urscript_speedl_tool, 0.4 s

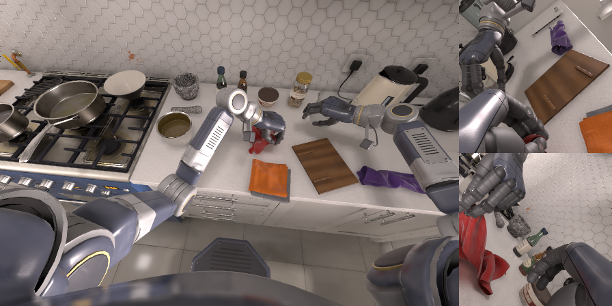R 304 481 457, -34 84 43, -79 -50 35, 35, tips 15 22 124, 24 72 125, 6 72 125, -10 41 66, -21 39 59. L 153 501 371, 17 98 2, -98 17 -11, 0, tips 18 -48 121, 24 -56 126, 6 -49 123, -10 -43 56, -22 -42 51. Base. Head 6 57. Camera 1050, 0 84 54, 100 0 0

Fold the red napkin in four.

speedl(in_tool([0.000, 0.000, 0.000, 0.00, 0.00, 0.00]), a=5) # right
rq_move(163) # right
set_thumb([0.000, 0.000, 0.000]) # right
set_index([0.000, 0.000, 0.000]) # right
set_middle([0.000, 0.000, 0.000]) # right
set_ring([0.000, 0.000, 0.000]) # right
set_little([0.000, 0.000, 0.000]) # right
speedl(in_tool([0.008, 0.007, -0.054, 0.00, 0.01, 0.07]), a=5) # left
rq_move(255) # left
set_thumb([0.000, 0.000, 0.000]) # left
set_index([0.000, 0.000, 0.000]) # left
set_middle([0.000, 0.000, 0.000]) # left
set_ring([0.000, 0.000, 0.000]) # left
set_little([0.000, 0.000, 0.000]) # left
set_base([0.000, 0.000, 0.000])
set_head([0.00, 0.00])
